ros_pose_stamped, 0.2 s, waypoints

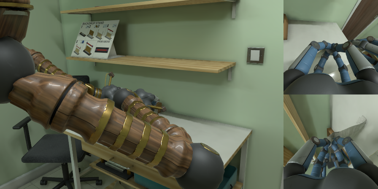R 765 -92 245, 88 23 -41, -45 69 -57, 2, tips 0 -11 177, 13 3 178, 2 11 177, -11 -2 177. L 767 6 246, 79 -48 -37, 6 -55 83, 2, tips 0 12 177, 11 3 175, -2 -10 176, -13 -1 177. Base. Camera -101 -721 617, 76 59 -28, 61 -79 -4
right_pose: {position: {x: 0.7655, y: -0.0920, z: 0.2448}, orientation: {x: -0.377, y: 0.750, z: -0.112, w: 0.532}}
right_gripper: {position: 0.0021}
right_thumb: {thumb_x: 0.0000, thumb_y: -0.0108, thumb_z: 0.1774}
right_index: {index_x: 0.0131, index_y: 0.0026, index_z: 0.1775}
right_middle: {middle_x: 0.0020, middle_y: 0.0109, middle_z: 0.1773}
right_ring: {ring_x: -0.0106, ring_y: -0.0018, ring_z: 0.1773}
left_pose: {position: {x: 0.7673, y: 0.0055, z: 0.2461}, orientation: {x: 0.794, y: 0.234, z: 0.378, w: 0.414}}
left_gripper: {position: 0.0022}
left_thumb: {thumb_x: 0.0000, thumb_y: 0.0118, thumb_z: 0.1770}
left_index: {index_x: 0.0113, index_y: 0.0033, index_z: 0.1753}
left_middle: {middle_x: -0.0023, middle_y: -0.0100, middle_z: 0.1760}
left_ring: {ring_x: -0.0125, ring_y: -0.0014, ring_z: 0.1773}
base: {forward: 0.0000, left: 0.0000, turn_left: 0.000}

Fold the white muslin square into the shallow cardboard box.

right_pose: {position: {x: 0.7730, y: -0.0924, z: 0.2675}, orientation: {x: -0.376, y: 0.756, z: -0.112, w: 0.524}}
right_gripper: {position: 0.0000}
right_thumb: {thumb_x: 0.0000, thumb_y: 0.0106, thumb_z: 0.1628}
right_index: {index_x: -0.0186, index_y: 0.0001, index_z: 0.1546}
right_middle: {middle_x: 0.0002, middle_y: -0.0200, middle_z: 0.1544}
right_ring: {ring_x: 0.0204, ring_y: 0.0002, ring_z: 0.1543}
left_pose: {position: {x: 0.7749, y: 0.0053, z: 0.2689}, orientation: {x: 0.796, y: 0.242, z: 0.372, w: 0.411}}
left_gripper: {position: 0.0004}
left_thumb: {thumb_x: 0.0000, thumb_y: -0.0081, thumb_z: 0.1632}
left_index: {index_x: -0.0147, index_y: 0.0003, index_z: 0.1563}
left_middle: {middle_x: -0.0003, middle_y: 0.0180, middle_z: 0.1550}
left_ring: {ring_x: 0.0184, ring_y: -0.0004, ring_z: 0.1553}
base: {forward: -0.0002, left: -0.0001, turn_left: 0.000}
